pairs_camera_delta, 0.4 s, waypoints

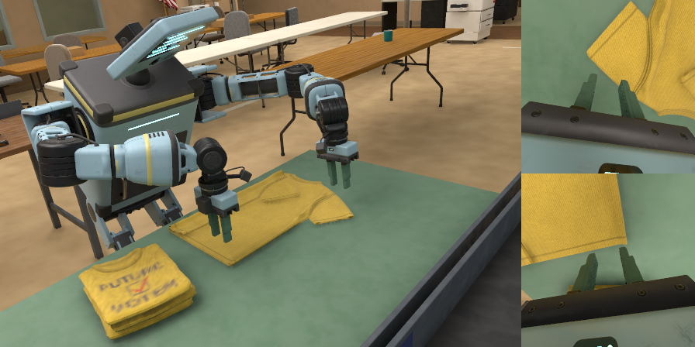R -96 148 1100, 10 91 41, 68 24 -69, 35. L 225 25 1267, 16 92 35, -66 -17 73, 35. Base. Camera 1453, -10 -91 -41

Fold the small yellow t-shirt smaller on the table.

R: position x=+12 y=+43 z=+16 rotation rx=+0.0 ry=+0.1 rz=-0.1 | L: position x=+6 y=+64 z=-4 rotation rx=+4.0 ry=-1.8 rz=+2.7 | base forward=+0 left=+0 turn_left=+0.0
